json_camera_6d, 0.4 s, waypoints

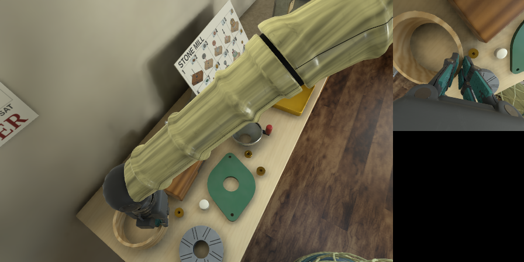R -97 232 584, 13 56 82, 99 -6 -11, 11. Camera 675, -12 -57 -82
{"arm": {"position": [-0.097, 0.232, 0.584], "rotation": [0.008, -0.827, 0.562, 0.992, -0.064, -0.108], "gripper": 0.011}}

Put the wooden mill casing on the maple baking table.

{"arm": {"position": [-0.095, 0.239, 0.595], "rotation": [0.000, -0.826, 0.564, 0.993, -0.068, -0.099], "gripper": 0.006}}
